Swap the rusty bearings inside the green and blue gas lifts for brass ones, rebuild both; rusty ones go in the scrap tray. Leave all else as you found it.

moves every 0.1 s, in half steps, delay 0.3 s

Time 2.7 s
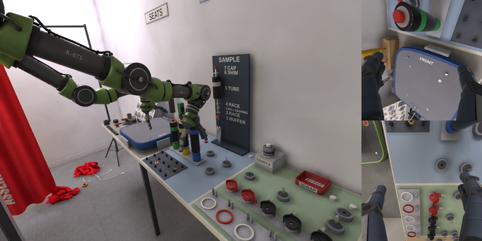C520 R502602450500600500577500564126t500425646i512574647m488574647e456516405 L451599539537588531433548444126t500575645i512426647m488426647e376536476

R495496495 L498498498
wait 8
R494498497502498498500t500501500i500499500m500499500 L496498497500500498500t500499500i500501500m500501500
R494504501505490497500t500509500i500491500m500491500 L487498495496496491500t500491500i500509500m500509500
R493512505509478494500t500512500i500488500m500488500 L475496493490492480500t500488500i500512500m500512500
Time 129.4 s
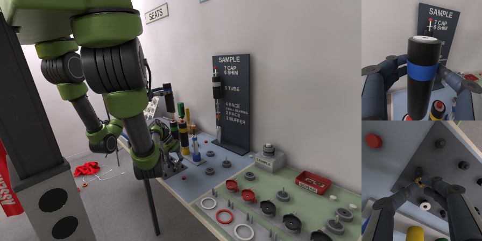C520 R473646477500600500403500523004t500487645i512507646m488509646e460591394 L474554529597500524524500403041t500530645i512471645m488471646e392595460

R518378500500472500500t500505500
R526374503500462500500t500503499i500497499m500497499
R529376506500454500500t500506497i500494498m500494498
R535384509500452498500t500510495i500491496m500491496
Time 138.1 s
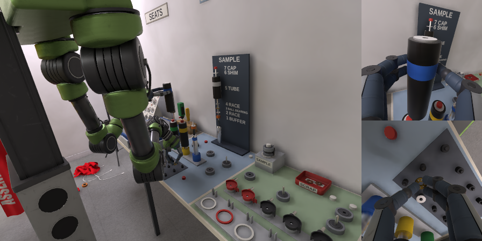C520 R474641477500600500400500502004t500488646i512509647m488509647e460592391 L474554529597500524524500403041t500530645i512471645m488471646e392595460

R553382492500464500500
R557380499500460500500
R558378505500456500500t500510496i500492496m500492496
R558380514500454500500t500509497i500493497m500493497
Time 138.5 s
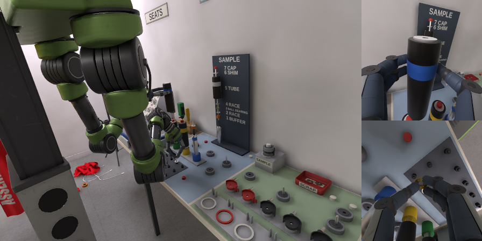C520 R479627475500600500400500494004t500488646i512509647m488509647e462592390 L474554529597500524524500403041t500530645i512471645m488471646e392595460

R557380519500454498500
R558382528500454498500
R556384535500458498500t500509496
R557386544500462500500
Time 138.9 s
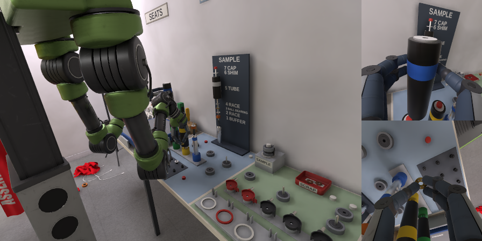C520 R487611476500600500403500474004t500488646i512509647m488509647e465591394 L474554529597500524524500403041t500530645i512471645m488471646e392595460

R554392549500468500500
R549406550502478500500
R540426547502486500500
R528456532
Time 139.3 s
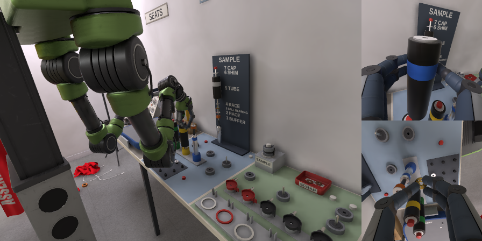C520 R497590482500600500414500449004t500488646i512509647m488509647e470585404 L474554529597500524524500403041t500530645i512471645m488471646e392595460

R515484519
R507498507
hold
hold
